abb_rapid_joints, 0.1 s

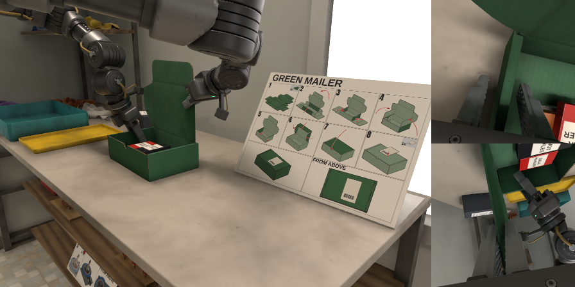R joints 74 34 -86 78 -38 30 52, 611 -82 184, 2 86 -50, -100 3 0, 7. L joints 87 16 -121 97 -53 -30 -15, 569 130 45, 41 -2 -91, -6 -100 0, 34. Torso joints 801. Base. Camera 21 -817 354, 65 70 -29, 73 -69 0
T_ROB_R: MoveAbsJ [74.1,34.0,-85.6,78.2,-38.5,30.0,52.3], vmax, fine, tool0;
T_ROB_R: g_MoveTo 6.6;
T_ROB_L: MoveAbsJ [87.3,15.8,-120.6,97.3,-53.1,-29.9,-14.9], vmax, fine, tool0;
T_ROB_L: g_MoveTo 33.9;
Set_torso [801.5];
Set_base [0.0,0.0,0.0];

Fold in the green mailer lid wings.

T_ROB_R: MoveAbsJ [74.0,34.0,-85.5,78.3,-38.4,29.6,52.5], vmax, fine, tool0;
T_ROB_R: g_MoveTo 0.0;
T_ROB_L: MoveAbsJ [87.6,15.9,-120.4,97.5,-53.5,-29.7,-14.6], vmax, fine, tool0;
